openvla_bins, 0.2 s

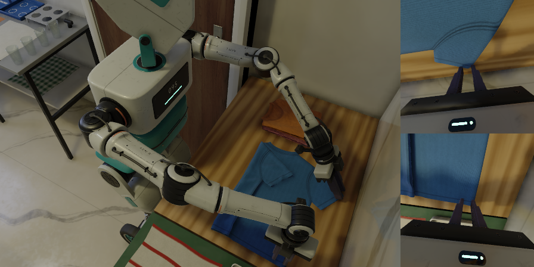R 242 372 964, 0 64 77, 87 37 -32, 22. L 485 203 1116, 48 74 47, 49 -67 56, 25. Base. Camera 1013, -1 -64 -77

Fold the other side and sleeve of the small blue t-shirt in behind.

131 133 132 128 128 128 44 128 129 129 128 128 128 50 128 128 128
